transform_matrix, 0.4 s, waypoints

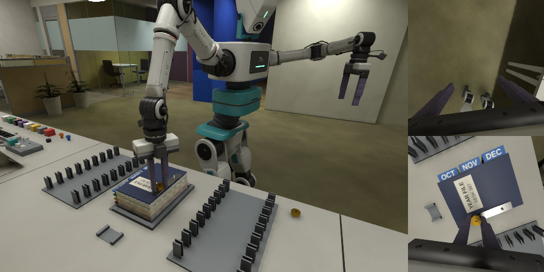R 117 -633 99, 0 0 -100, 37 93 0, 27. L 520 201 301, 0 0 -100, 49 -87 0, 128. Base. Camera 582 -1011 512, -56 74 -38, 79 61 1
right matrix: -0.931 0.366 0.003 0.117 0.366 0.931 -0.001 -0.633 -0.003 0.000 -1.000 0.099; gripper: 0.027
left matrix: 0.873 0.487 0.001 0.520 0.487 -0.873 0.001 0.201 0.001 -0.001 -1.000 0.301; gripper: 0.128
base: 0.000 0.000 0.000

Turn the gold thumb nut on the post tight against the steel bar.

right matrix: -0.314 0.949 0.001 0.117 0.949 0.314 0.000 -0.632 0.000 0.001 -1.000 0.098; gripper: 0.018
left matrix: 0.873 0.487 0.000 0.520 0.487 -0.873 0.001 0.200 0.001 -0.001 -1.000 0.302
